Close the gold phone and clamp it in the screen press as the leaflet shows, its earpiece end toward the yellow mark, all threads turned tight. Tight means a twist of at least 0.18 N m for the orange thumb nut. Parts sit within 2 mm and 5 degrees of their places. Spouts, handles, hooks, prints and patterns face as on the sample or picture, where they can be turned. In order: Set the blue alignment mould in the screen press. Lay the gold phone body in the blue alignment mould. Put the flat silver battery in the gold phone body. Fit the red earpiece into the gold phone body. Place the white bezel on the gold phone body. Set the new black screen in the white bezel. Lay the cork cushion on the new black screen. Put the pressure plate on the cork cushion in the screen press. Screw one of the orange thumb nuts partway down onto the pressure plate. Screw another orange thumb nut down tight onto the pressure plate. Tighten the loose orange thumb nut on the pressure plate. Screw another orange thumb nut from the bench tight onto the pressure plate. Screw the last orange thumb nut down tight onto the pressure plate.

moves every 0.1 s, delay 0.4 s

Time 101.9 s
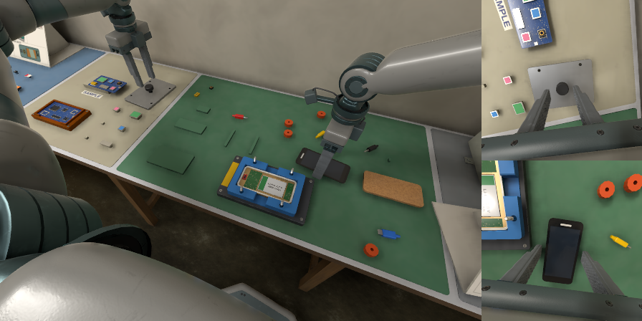C552 R558627343500600500550500586084e610517291 L416616426500600500545500589049e387539346

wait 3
R500496499
R500491499
R500481499
R499471498
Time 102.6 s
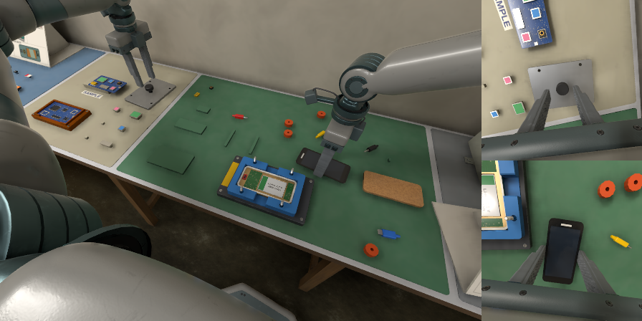C552 R558628343500600500550500586068e611517291 L416616426500600500545500589049e387539346

R496464496e498480492
R491462494500499500500e494477493
R477469488500497500500
R463478482500496500500
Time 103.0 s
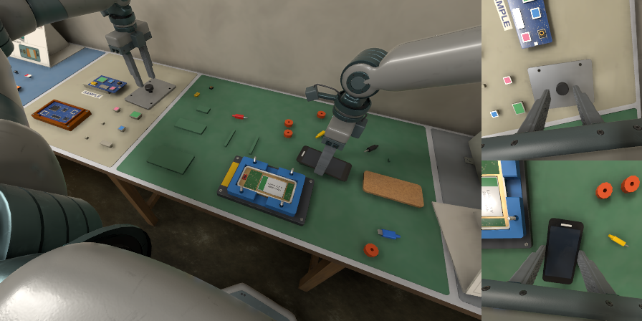C552 R558622343500600500551500586068e611514290 L416616426500600500545500589049e387539346

R449488475500494500500
R441494472500493500500e465488513
R437497470500493500500e459489515
R436499470500493500500e456491516
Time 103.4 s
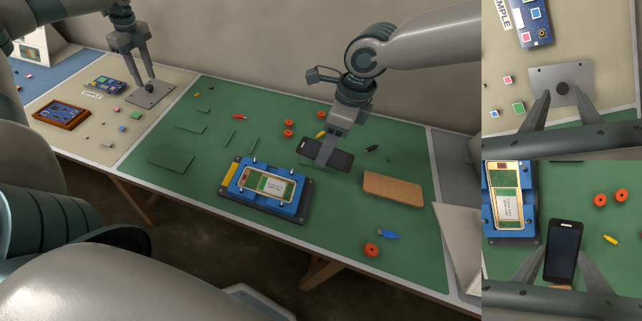C552 R550612340500600500548500588068e608507288 L416616426500600500545500589049e387539346

R440502471500493500500e458495515
R448507474500494501500e462500515
R462514481500496501500e470506514
R477520488e479511513
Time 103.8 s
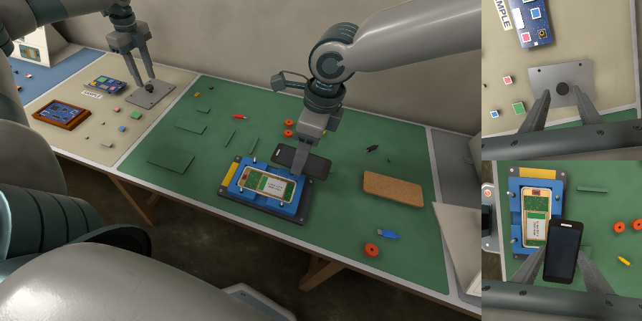C552 R533611332500600500542499591068e596502292 L416616426500600500545500589049e387539346

R489521494
R496517497
R499510498
hold
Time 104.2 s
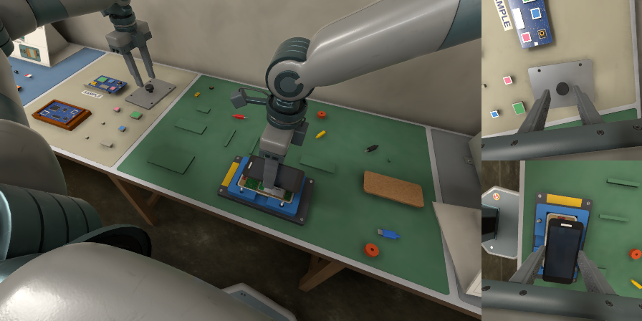C552 R519616325500600500537500593068e585503296 L416616426500600500545500589049e387539346

hold
hold
R500500499
R500501499
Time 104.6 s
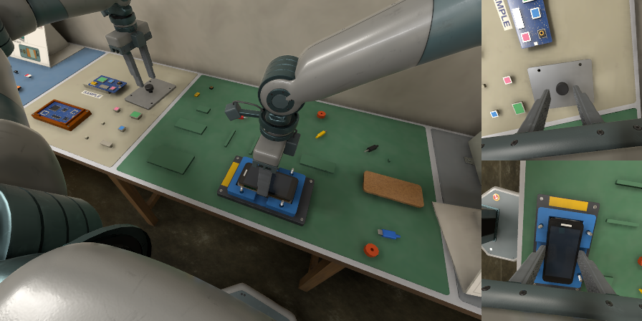C552 R518620325500600500537500593068e584505297 L416616426500600500545500589049e387539346

R500503499
R500505499
R500505499500499500500
R500505499
R500504499
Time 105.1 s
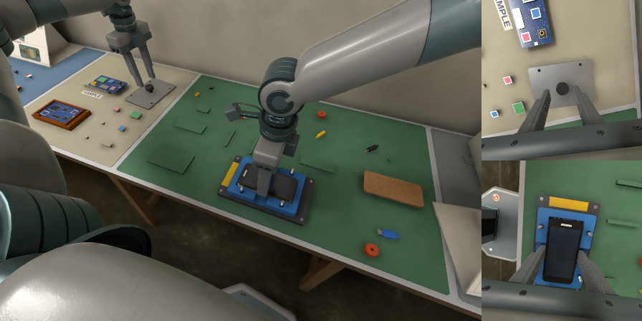C552 R518621325500600500537500593068e584506298 L416616426500600500545500589049e387539346

R500503499
hold
hold
hold
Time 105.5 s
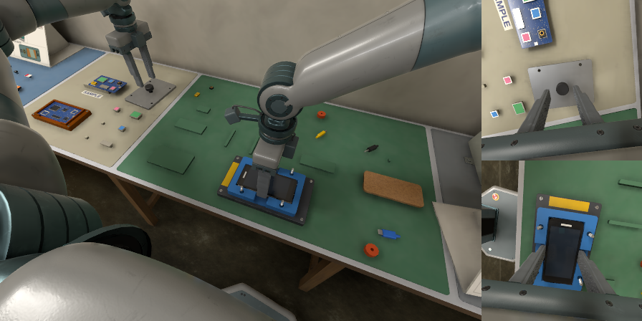C552 R518622325500600500536500593068e583507298 L416616426500600500545500589049e387539346

R501501498
hold
hold
hold
hold
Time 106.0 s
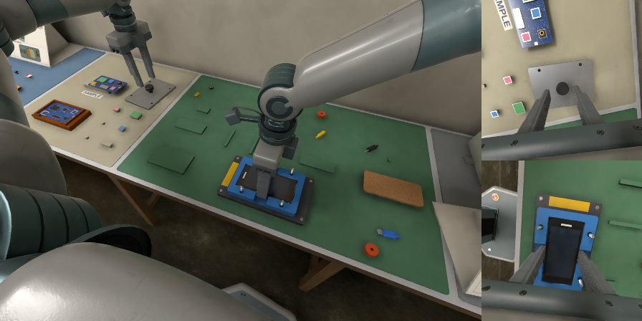C552 R518623325499600500536500593068e584507299 L416616426500600500545500589049e387539346

hold
R500500499
hold
hold
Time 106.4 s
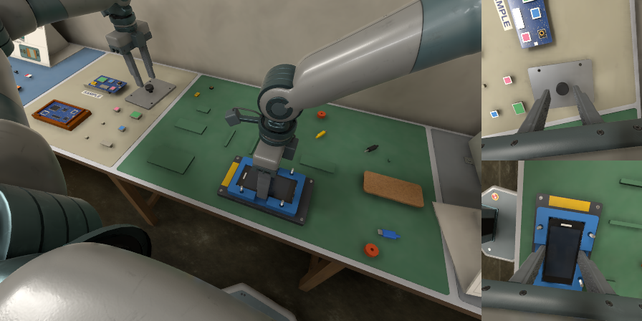C552 R518623325500600500536500593068e583507299 L416616426500600500545500589049e387539346

hold
hold
R501499499
hold
R501499499500500500509
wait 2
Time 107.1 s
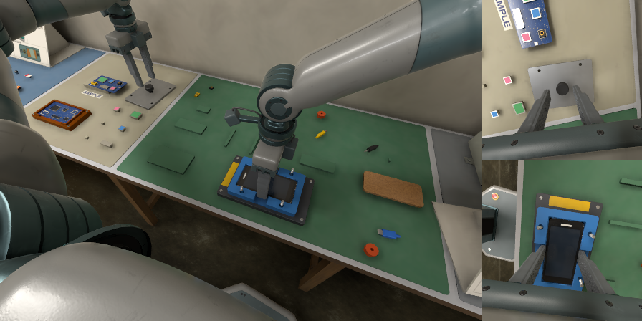C552 R518623325500600500536500593068e583507299 L416616426500600500545500589049e387539346

hold
R500498498
R500496498
R500493498
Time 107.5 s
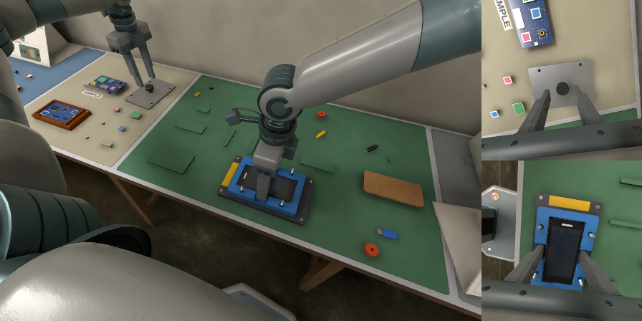C552 R518623325500600500536500593077e583507299 L416616426500600500545500589049e387539346

R501485499
R503476499e505489493
R511472499e513485488
R523472498500500500509e522485485
R540480498e536491482
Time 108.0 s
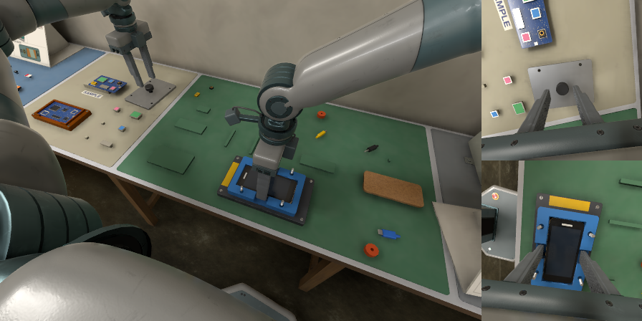C552 R518622325500600500536500593077e584506298 L416616426500600500545500589049e387539346

R555488498e547496479
R565495498e553501476
R570498497e555504473
R571499497500499500500e554506471
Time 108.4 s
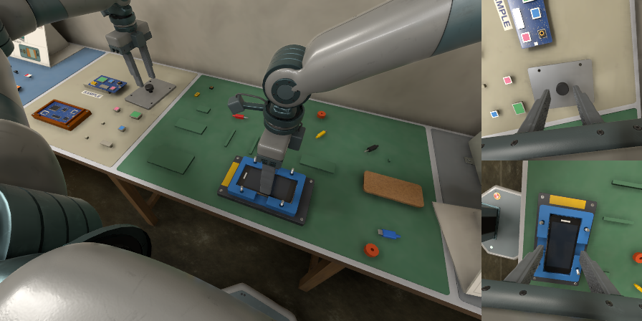C552 R522614325500600500536500593086e590501293 L416616426500600500545500589049e387539346

R572499497e552507469
R572499497e550509467
R572499497e548510466
R572500498e545511466
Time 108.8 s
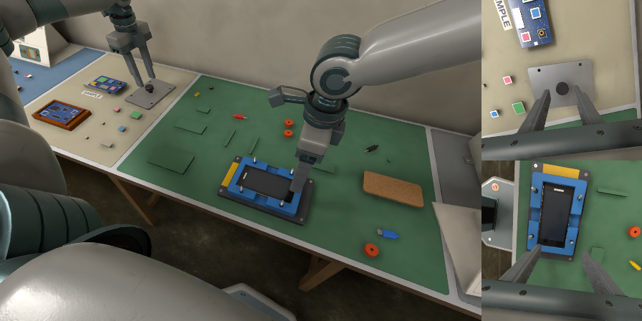C552 R545612325500600500536500593086e608501285 L416616426500600500545500589049e387539346

R572500498e541511466
R571500497
R569501497500499499500
R561504497
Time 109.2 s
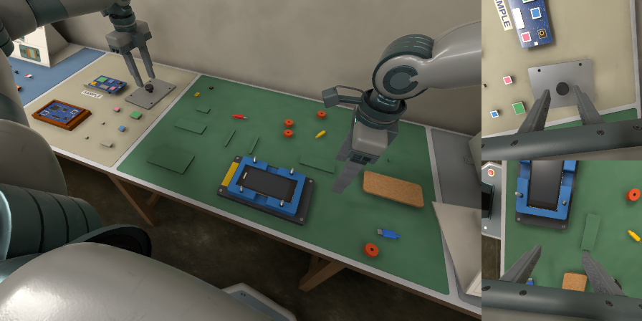C552 R568612325499600500535500594086e624504273 L416616426500600500545500589049e387539346

R551511498
R534518498e520528490
R519524499
R508522499
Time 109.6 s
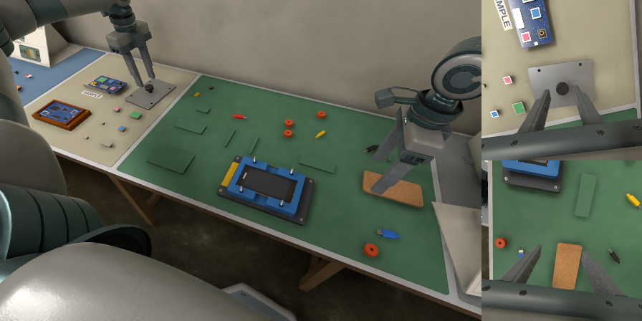C552 R590612324499600500535500594086e636508262 L416616426500600500545500589049e387539346

R503518499
R501510499
hold
hold
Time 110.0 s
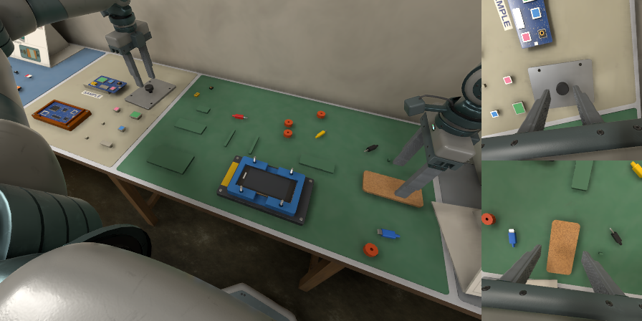C552 R598619324500600500534500594086e642516260 L416616426500600500545500589049e387539346

hold
hold
R500502499
R500506499
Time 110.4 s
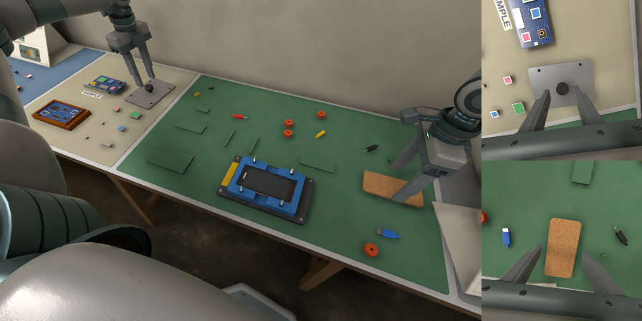C552 R599621324500600500534500594086e642518260 L416616426500600500545500589049e387539346

R501511499
R501514499
R501513498
R500510498
hold
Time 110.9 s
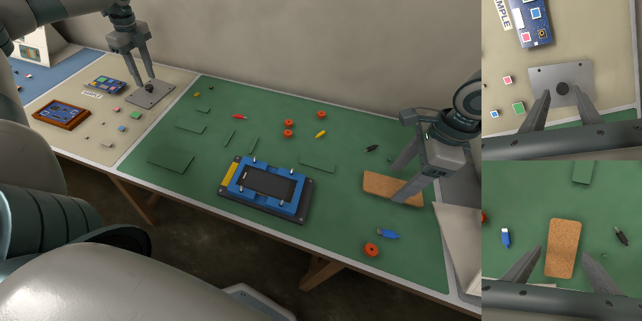C552 R599623324500600500534500594086e642519261 L416616426500600500545500589049e387539346

R500503499
hold
hold
hold
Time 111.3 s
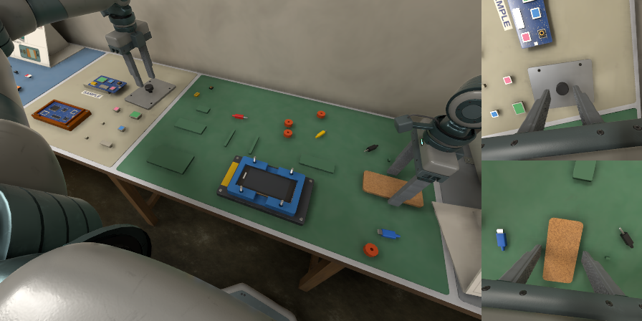C552 R599627324500600500534500594086e643521262 L416616426500600500545500589049e387539346

R500499499500500500479
hold
hold
hold
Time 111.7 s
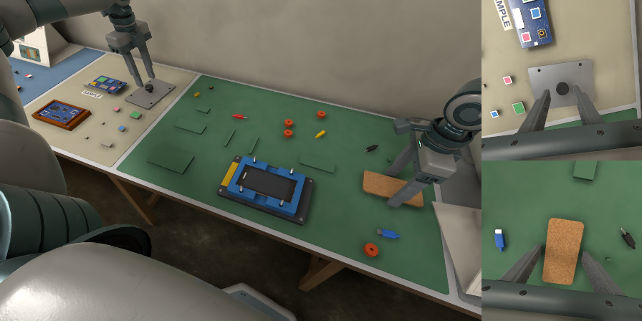C552 R599627324500600500534500594086e643521262 L416616426500600500545500589049e387539346

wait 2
R501496499
R501491499
R501480499
R499470498e498484494
R495463498e496480494
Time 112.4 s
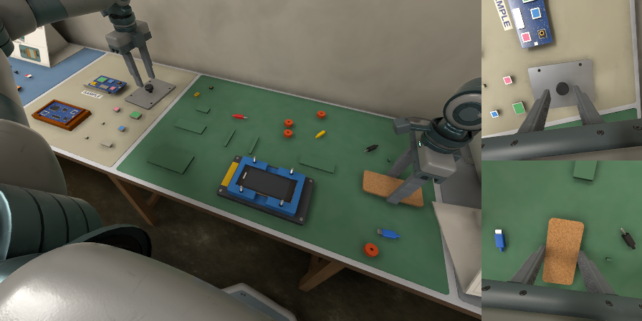C552 R599627324500600500534500594067e642521262 L416616426500600500545500589049e387539346

R488462499e492478498
R473470499e486481508
R457479500e479483519
R442489499e472486529
